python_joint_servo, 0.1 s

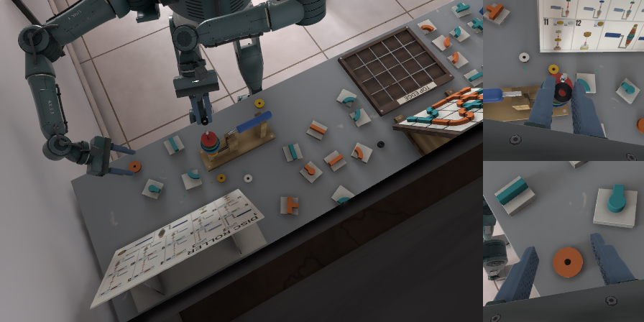R joints 86 69 -101 73 -40 70 -91, 492 -369 53, 11 70 -71, 99 -17 -1, 60. L joints 113 -2 -96 94 -113 86 98, 484 -103 224, 70 -1 -71, -1 -100 1, 19. Torso joints 295. Base. Camera 897 -70 981, -34 5 -94, 21 98 -2
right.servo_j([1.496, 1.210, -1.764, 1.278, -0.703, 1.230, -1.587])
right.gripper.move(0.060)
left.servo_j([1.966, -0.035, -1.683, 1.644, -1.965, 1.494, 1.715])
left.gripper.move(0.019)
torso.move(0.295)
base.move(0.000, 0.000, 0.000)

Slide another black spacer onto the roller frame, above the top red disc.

left.servo_j([1.956, -0.036, -1.690, 1.602, -1.971, 1.473, 1.679])
left.gripper.move(0.010)
